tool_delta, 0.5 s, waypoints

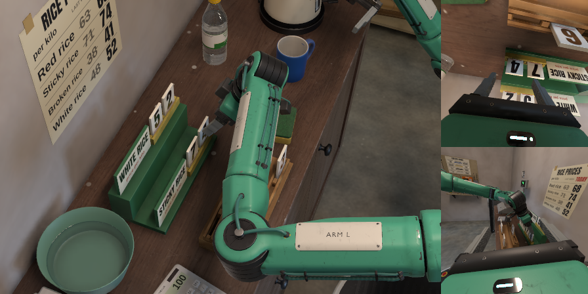R 249 1007 1145, -61 7 -79, -77 -28 57, 110. L -6 1183 995, -47 86 19, -39 0 -92, 80. Camera 1316, 0 79 61, 100 0 0

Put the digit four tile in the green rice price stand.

R500500500500500500500 L516501394500500500530
